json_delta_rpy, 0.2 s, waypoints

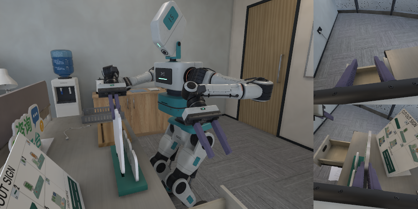R 535 253 980, 13 72 -68, 98 -18 0, 10. L 317 628 924, 14 76 -64, 98 -18 0, 54. Base. Camera 729 978 1208, -46 -85 -24, -88 48 -2

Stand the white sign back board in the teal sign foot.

{"right": {"position": {"x": 0.3, "y": 0.7, "z": -6.8}, "rotation": {"roll": 0.1, "pitch": 0.0, "yaw": 0.0}, "grip": 0.00}, "left": {"position": {"x": -0.2, "y": -0.1, "z": 0.1}}, "base": {"forward": -0.2, "left": 0.0, "turn_left": 0.0}}
